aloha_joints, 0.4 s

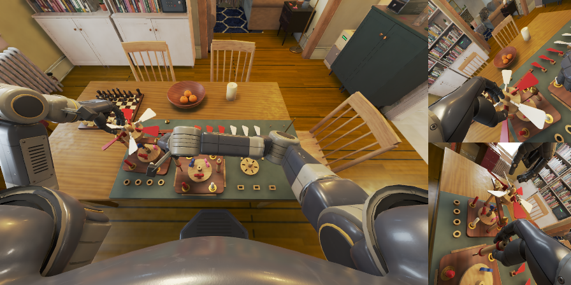R joints -4 56 -75 101 30 -83 43, 355 159 212, 4 -2 -100, 65 76 0, 11, tips 15 34 125, 24 59 125, 6 60 126, -11 43 56, -22 42 51. L joints 76 53 -48 117 61 -102 3, 412 340 317, 0 0 -100, -99 17 0, 23, tips 15 -27 125, 24 -66 125, 6 -66 125, -10 -40 66, -21 -39 59. Torso joints 615. Base. Head 0 58. Camera 102 2 711, 53 0 -85, 0 -100 0
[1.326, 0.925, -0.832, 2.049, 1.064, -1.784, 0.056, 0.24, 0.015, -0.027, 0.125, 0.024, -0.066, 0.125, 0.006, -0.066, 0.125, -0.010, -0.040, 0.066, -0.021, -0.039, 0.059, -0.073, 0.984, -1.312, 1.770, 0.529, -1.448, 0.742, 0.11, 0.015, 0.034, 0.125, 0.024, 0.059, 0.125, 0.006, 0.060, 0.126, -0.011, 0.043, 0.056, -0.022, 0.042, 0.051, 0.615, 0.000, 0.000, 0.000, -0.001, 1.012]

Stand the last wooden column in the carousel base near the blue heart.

[1.327, 0.924, -0.833, 2.049, 1.063, -1.783, 0.055, 0.24, 0.015, -0.027, 0.124, 0.024, -0.066, 0.125, 0.006, -0.065, 0.125, -0.010, -0.040, 0.066, -0.021, -0.039, 0.060, -0.018, 0.869, -1.448, 1.695, 0.406, -1.284, 0.756, 0.00, 0.016, 0.044, 0.122, 0.023, 0.056, 0.124, 0.006, 0.053, 0.123, -0.011, 0.043, 0.056, -0.022, 0.042, 0.050, 0.615, 0.000, 0.000, 0.000, -0.001, 1.012]
